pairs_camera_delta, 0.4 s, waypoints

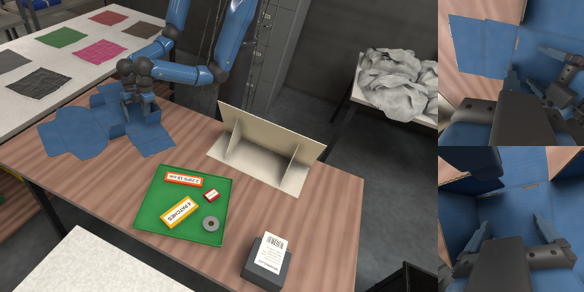R -378 -141 1272, 12 89 43, -80 34 -48, 94. L -319 -144 1186, -14 70 70, -58 -63 52, 0. Base. Camera 863, 12 -70 -70

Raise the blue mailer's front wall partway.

R: position x=-1 y=+11 z=+13 rotation rx=+0.3 ry=-0.1 rz=+0.2 grip=-1 | L: position x=-72 y=+19 z=-55 rotation rx=-2.5 ry=-2.5 rz=+2.1
